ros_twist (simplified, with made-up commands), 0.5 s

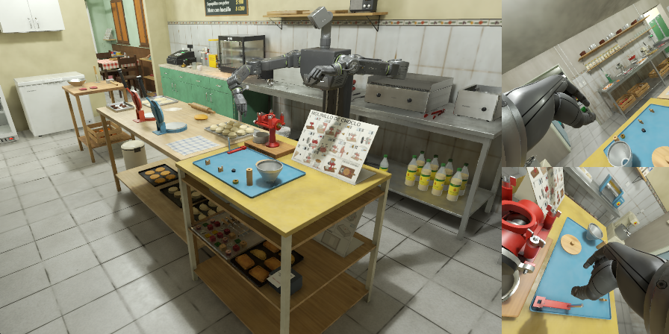R 632 -97 234, -1 0 -100, 31 95 0, 26, tips 12 13 105, 12 66 106, 5 37 62, -8 34 56, -18 33 50. L 540 325 457, 54 -36 -76, -74 24 -63, 7, tips 12 -26 104, 13 -53 105, 5 -37 62, -8 -34 55, -18 -33 50. Base. Camera 1771 1399 765, -56 -71 -42, -78 63 -3

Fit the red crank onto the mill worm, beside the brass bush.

right_twist: {linear: {x: -0.013, y: -0.038, z: -0.014}, angular: {x: 0.00, y: -0.01, z: 0.24}}
right_gripper: {position: 0.026}
right_thumb: {thumb_x: 0.000, thumb_y: 0.000, thumb_z: 0.000}
right_index: {index_x: 0.000, index_y: 0.000, index_z: 0.000}
right_middle: {middle_x: 0.000, middle_y: 0.000, middle_z: 0.000}
right_ring: {ring_x: 0.000, ring_y: 0.000, ring_z: 0.000}
right_little: {little_x: 0.000, little_y: 0.000, little_z: 0.000}
left_twist: {linear: {x: 0.000, y: 0.000, z: 0.000}, angular: {x: 0.00, y: 0.00, z: 0.00}}
left_gripper: {position: 0.007}
left_thumb: {thumb_x: 0.000, thumb_y: 0.000, thumb_z: 0.000}
left_index: {index_x: 0.000, index_y: 0.000, index_z: 0.000}
left_middle: {middle_x: 0.000, middle_y: 0.000, middle_z: 0.000}
left_ring: {ring_x: 0.000, ring_y: 0.000, ring_z: 0.000}
left_little: {little_x: 0.000, little_y: 0.000, little_z: 0.000}
cmd_vel: {linear: {x: 0.000, y: 0.000}, angular: {z: 0.000}}
